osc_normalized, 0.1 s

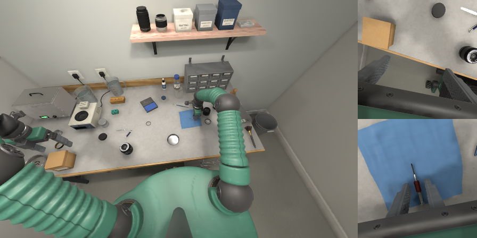R 594 -263 20, 0 0 -100, 99 -12 0, 30. L 420 522 289, 0 0 -100, 0 -100 0, 110. Camera 102 -14 848, 52 -12 -85, -22 -98 0

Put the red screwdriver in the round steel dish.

[-0.004, 0.002, -0.001, 0.000, 0.000, 0.000, 0.45, 0.000, 0.000, 0.000, 0.000, 0.000, 0.000, -1.00]
